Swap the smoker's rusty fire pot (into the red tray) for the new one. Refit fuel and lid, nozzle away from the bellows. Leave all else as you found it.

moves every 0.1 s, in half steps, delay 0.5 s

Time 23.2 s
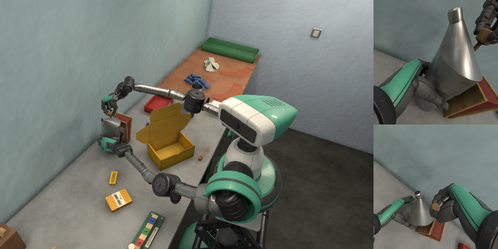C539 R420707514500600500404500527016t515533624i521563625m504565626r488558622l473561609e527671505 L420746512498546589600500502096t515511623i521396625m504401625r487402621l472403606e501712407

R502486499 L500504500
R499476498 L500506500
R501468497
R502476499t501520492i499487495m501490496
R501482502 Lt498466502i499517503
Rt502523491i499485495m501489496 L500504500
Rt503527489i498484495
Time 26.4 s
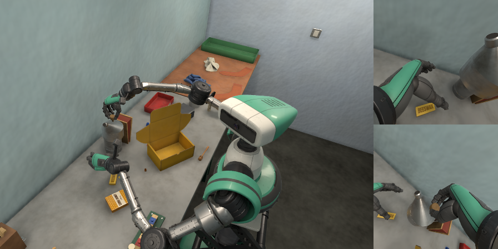C539 R432690483495600501402495519015t516532624i522562625m503564625r488557622l473559609e534663513 L425728457497560580600499504096t515512623i521395624m504394625r487393622l471395602e496719351

R594528445498490496500 L513472395486500498500
R592540451500488496500 L512474393486500498500
R584558457500488496500 L512474393485500500500
R571576463500490496500 L515474394485500500500
R553592471498490496500 L515476396486500498500
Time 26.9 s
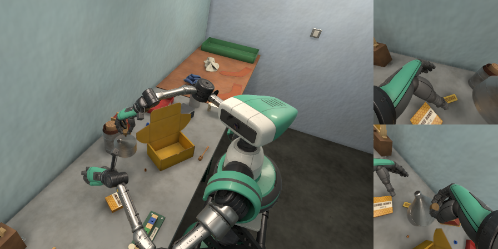C539 R452693463496600501401496510015t516532624i522562625m503564625r488557622l473559609e538663518 L428722429497570571600499504096t515512623i521395624m504394625r487393622l471395602e502709329

R537600480499490498500 L514476397486500498500
R525600488499490498500 L511476405486500498500
R515590493499492498500 L510480416487500500500
R507566497499494498500 L507486439491500500500
R504542498t501522492m502489496 L506490462495500498500
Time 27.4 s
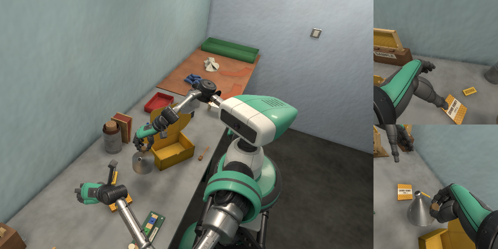C539 R473708451498600500400498501015t516532624i522562625m503564625r488557622l473559609e542667524 L431716401497579561600499506096t515512623i521395624m504394625r487393622l471395602e514694312

R502518499500498500500 L502496481
hold
L500500500
hold
R501500502
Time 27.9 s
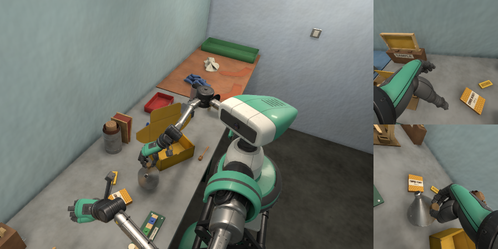C539 R479730448500600500400500493015t516532624i522562625m503564625r488557622l473559609e542677527 L434712379498585553600499506096t515512623i521395624m504394625r487393622l471395602e527677303

R501508502498500501500
R501518502496500500500
R500528500496500500500
R500532500
R500530500498500501500
R500524500
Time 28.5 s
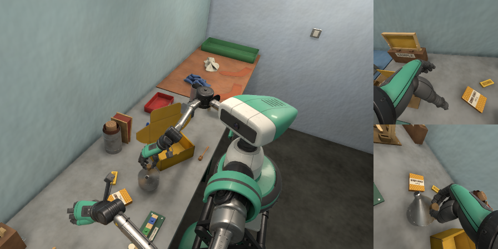C539 R479732448500600500400500493016t516532624i522562625m505564626r488557622l473559609e542678527 L434712378498585552600498506096t515512623i521395624m504394625r487393622l471395602e528676302

R501518502
R500512500
R500506500
hold
hold
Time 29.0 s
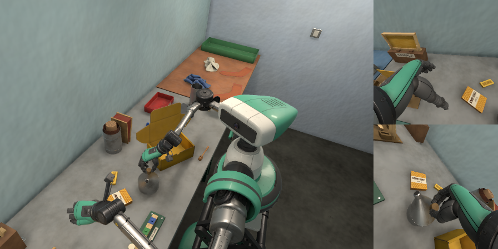C539 R479740448500600497400499493016t516532624i522562625m505564626r488557622l473559609e543682527 L434712378498585552600498506096t515512623i521395624m504394625r487393622l471395602e528676302

hold
hold
R500500500
R500502500
hold
hold
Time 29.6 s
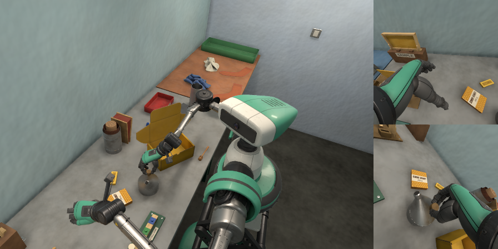C539 R479742448500600497400499493016t516532624i522562625m505564626r488557622l473559609e543684527 L434712378498585552600498506096t515512623i521395624m504394625r487393622l471395602e528676302

R502500499
hold
hold
R500500500
R500502500
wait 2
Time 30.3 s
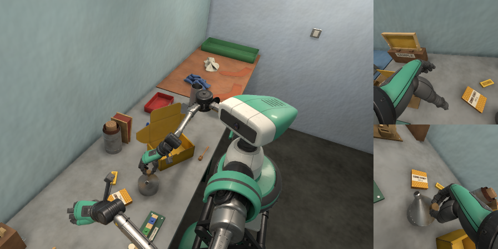C539 R479743448499600497400499493016t516532624i522562625m505564626r488557622l473559609e543684527 L434712378498585552600498506096t515512623i521395624m504394625r487393622l471395602e528676302

Rt501511497i499493498m500494498
R501500502t500499500i500499500m500499500
Ri500501500m500501500r500501500l500501500
R501498502t500499500i500502500m500502500r500502500l500502500
R500490500t500499500i500502500m500503500r500503500l500503500 L500498500
R500478500t500498500i500503500m500503500r500504500l500504500
R500462500t500492500i500508500m500507500r500509500l499512500
R500452500t500487500i499513500m500512500r500513500l501514501
R500458500t499484500i499516500m500514500r500516500l500516500
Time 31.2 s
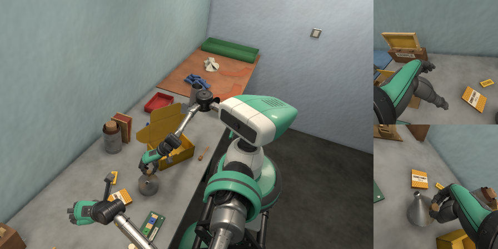C539 R479743448499600497400499493019t516530625i522563626m504565626r488557622l473559609e543684527 L434712378498585552600498506096t515512623i521395624m504394625r487393622l471395602e528676302

R500470500t499486500i499512500m500512500r500518500l500516500
R500486500
Rm500502500
Ri500501500
hold
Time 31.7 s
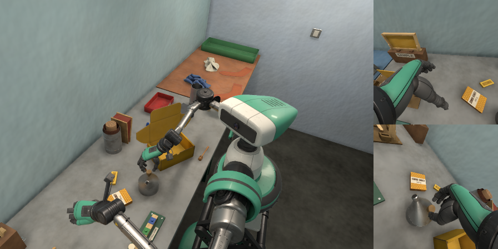C539 R479736448499600497400499493036t516522625i522573626m504574626r488568622l472571610e543681528 L434712378498585552600498506096t515512623i521395624m504394625r487393622l471395602e528676302

R500498500m500500499
R500488500e502492499 L502488499e502492499
R502472499e505480497 L502472499499500503500e502480499
R502456499e509464496 L502454499e502466499
R503446501e509456496 L503446501e500460500
R503444501e509456496 L502444499e496464502
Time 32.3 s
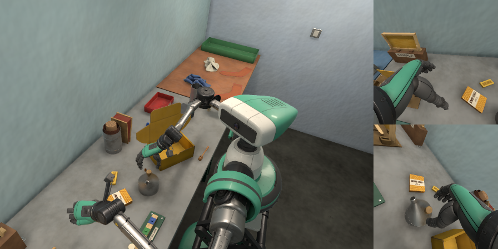C539 R479732448500600497400499493062t515508625i521585626m504585626r488586622l472587610e543679528 L434712378498585552600498506096t515512623i521395624m504394625r487393622l471395602e528676302

R500450500e507460497 L500452500e496468502
R497458499e506460495 L498456501e498468501
R498460501e506460495 L498460501e498468501
R500462500e505464497 L500462500e498470501
R502466499e505470497 L500468500e496474502
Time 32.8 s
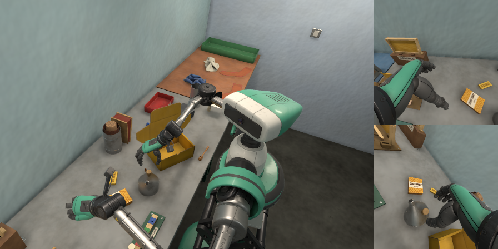C539 R479723448499600497400499493062t515508625i521585626m504585625r488586622l472587610e545672527 L434703378497585552600500506096t515512623i521395624m504394625r487393622l471395602e529670302

R500478500e504476498 L500478500499500498500e498474501
Re504486498 Le498482501
hold
hold
hold
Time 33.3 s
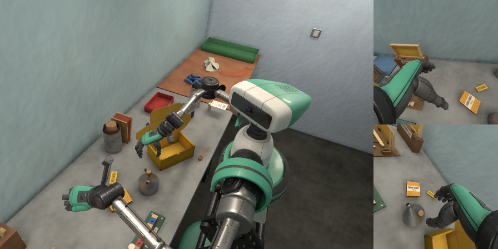C539 R479711448500600497400499493062t515508625i521585626m504585625r488586622l472587610e546662526 L434691378497585552600500506096t515512623i521395624m504394625r487393622l471395602e528662303

L500498500
B500498503
B500489514
B501475531
B502463545
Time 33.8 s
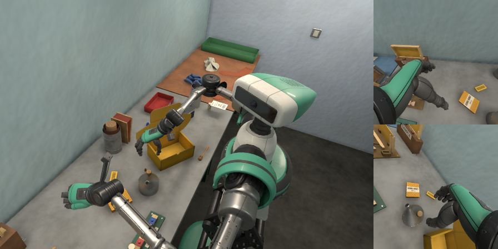C539 R479709448500600497400499493062t515508625i521585626m504585625r488586622l472587610e547659526 L434689378498586552600499506096t515512623i521395624m504394625r487393622l471395602e528658303

B502460549
B501466541
B501479525
hold
hold
